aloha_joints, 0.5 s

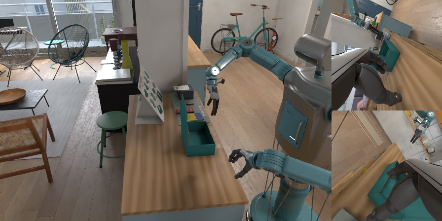R joints 133 51 -143 97 -30 44 91, 501 -249 996, 20 0 -98, -4 100 0, 96, tips 15 -12 123, 21 106 124, 4 106 125. L joints 59 61 -43 94 112 -65 -83, 530 269 1004, 43 -21 -88, 9 98 -18, 62, tips 15 -8 124, 21 -85 125, 4 -86 125. Torso joints 298. Base. Camera 876 1012 1737, -7 -86 -50, -100 9 -2
[1.029, 1.070, -0.755, 1.645, 1.961, -1.127, -1.454, 0.65, 0.015, -0.008, 0.124, 0.021, -0.085, 0.125, 0.004, -0.086, 0.125, 2.329, 0.893, -2.492, 1.695, -0.521, 0.768, 1.591, 1.00, 0.015, -0.012, 0.123, 0.021, 0.106, 0.124, 0.004, 0.106, 0.125, 0.298, 0.000, 0.000, 0.000]

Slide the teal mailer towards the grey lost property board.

[1.036, 1.061, -0.760, 1.643, 1.952, -1.128, -1.445, 0.65, 0.015, -0.008, 0.124, 0.021, -0.085, 0.125, 0.004, -0.086, 0.125, 2.321, 0.898, -2.489, 1.683, -0.516, 0.777, 1.579, 1.00, 0.015, -0.012, 0.123, 0.021, 0.106, 0.125, 0.004, 0.106, 0.125, 0.298, 0.015, -0.021, 0.002]
